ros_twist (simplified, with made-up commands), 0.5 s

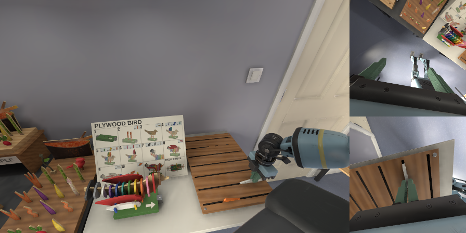R 309 -545 24, 0 0 -100, -94 33 0, 5. L 344 304 460, 0 0 -100, 0 -100 0, 110. Base. Head -28 32. Camera 142 -43 600, 74 -40 -53, -48 -88 0

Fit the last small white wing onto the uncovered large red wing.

right_twist: {linear: {x: 0.000, y: 0.000, z: 0.038}, angular: {x: 0.00, y: 0.00, z: 0.00}}
right_gripper: {position: 0.000}
left_twist: {linear: {x: 0.000, y: 0.000, z: 0.000}, angular: {x: 0.00, y: 0.00, z: 0.00}}
left_gripper: {position: 0.110}
cmd_vel: {linear: {x: 0.000, y: 0.000}, angular: {z: 0.000}}
head: {pan: 0.00, tilt: 0.00}
